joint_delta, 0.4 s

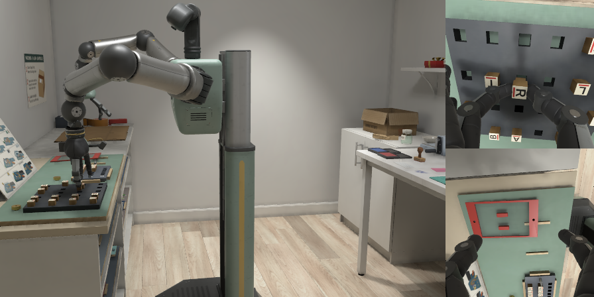R joints 144 49 -147 99 -75 30 -54, 512 -410 202, -1 -1 -100, -100 -1 1, 100, tips 0 -59 145, 23 101 130, 0 58 147, -23 102 129. L joints 113 51 -118 119 -72 9 65, 459 252 69, -1 -4 -100, 1 100 -4, 13, tips 0 16 144, 23 -89 140, 0 -15 146, -23 -90 139. Torso joints 659. Base. Camera 216 1772 454, -15 -97 -19, -99 16 0

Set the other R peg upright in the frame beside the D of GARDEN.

R500499500499500501500501t500500500i500502499m500500500r500500500 L537449517508492551420487t500485494i500506504m500522489r500508504 B500500500
